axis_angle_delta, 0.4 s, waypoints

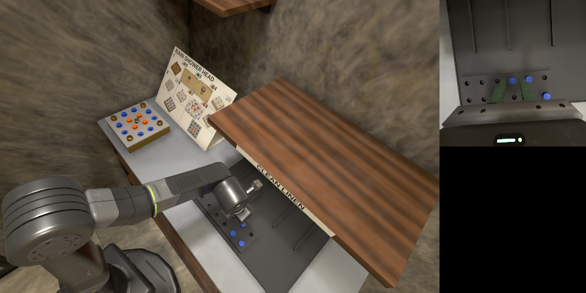R 513 -207 74, 29 -5 -96, -18 -98 0, 30. Base. Camera 216 -278 803, 52 32 -79, 63 -77 10

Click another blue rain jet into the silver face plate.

position: -0.1 0.1 -3.7
base: 0.0 0.0 0.0
